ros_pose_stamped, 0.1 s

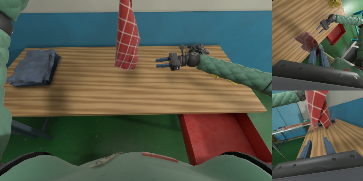R 682 -137 1014, -1 99 -11, 100 1 -2, 40. L 728 47 1379, -16 -39 -91, -75 -55 37, 12. Base. Head 0 54. Camera 137 -2 1495, 57 0 -82, 0 -100 0
right_pose: {position: {x: 0.6821, y: -0.1368, z: 1.0136}, orientation: {x: -0.529, y: -0.526, z: -0.463, w: 0.478}}
right_gripper: {position: 0.0397}
left_pose: {position: {x: 0.7283, y: 0.0466, z: 1.3789}, orientation: {x: 0.879, y: -0.426, z: 0.014, w: 0.215}}
left_gripper: {position: 0.0120}
base: {forward: 0.0000, left: 0.0000, turn_left: 0.000}
head: {pan: -0.001, tilt: 0.949}

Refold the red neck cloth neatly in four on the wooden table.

right_pose: {position: {x: 0.6774, y: -0.1113, z: 1.0101}, orientation: {x: -0.520, y: -0.520, z: -0.473, w: 0.485}}
left_pose: {position: {x: 0.7289, y: 0.0467, z: 1.3789}, orientation: {x: 0.851, y: -0.478, z: 0.000, w: 0.215}}
left_gripper: {position: 0.0064}
head: {pan: 0.001, tilt: 0.948}
